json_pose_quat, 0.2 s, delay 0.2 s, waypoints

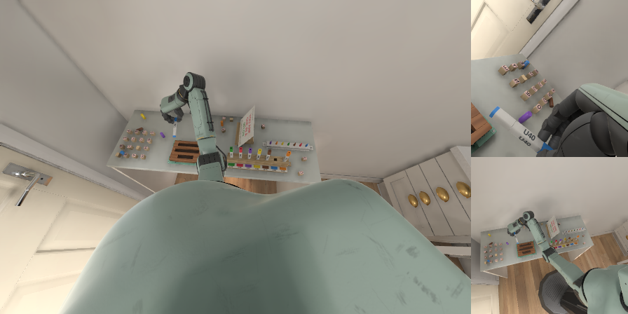R 724 -74 104, 18 4 -98, 46 88 12, 9, tips 20 42 149, 31 70 150, 9 69 150, -13 52 68. Base. Head -33 62. Camera 85 -35 739, 39 -25 -88, -54 -84 0
{"arm": {"position": [0.724, -0.074, 0.104], "rotation": [0.083, 0.241, 0.966, 0.042], "gripper": 0.009, "thumb": [0.020, 0.042, 0.149], "index": [0.031, 0.070, 0.150], "middle": [0.009, 0.069, 0.150], "ring": [-0.013, 0.052, 0.068]}, "base": [0.000, 0.000, 0.000], "head": [-0.576, 1.084]}

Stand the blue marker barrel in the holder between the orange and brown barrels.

{"arm": {"position": [0.650, -0.096, 0.138], "rotation": [0.153, 0.247, 0.954, 0.070], "gripper": 0.000, "thumb": [0.022, 0.063, 0.142], "index": [0.029, 0.061, 0.147], "middle": [0.007, 0.059, 0.145]}, "head": [-0.570, 1.083]}
